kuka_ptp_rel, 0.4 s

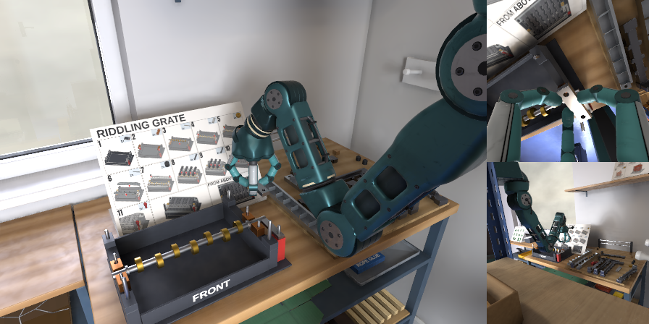R joints -23 21 122 16 -104 164, 442 188 143, 1 0 -100, -66 -75 -1, 23, tips 0 -19 134, 21 12 136, -14 8 135. Torso joints 660. Base. Camera -205 324 562, 87 -15 -46, -18 -98 -1

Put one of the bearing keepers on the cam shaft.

PTP_REL {A1 -3.73, A2 -5.87, A3 1.28, A4 -2.13, A5 4.89, A6 0.97}
GRIP(8.4)
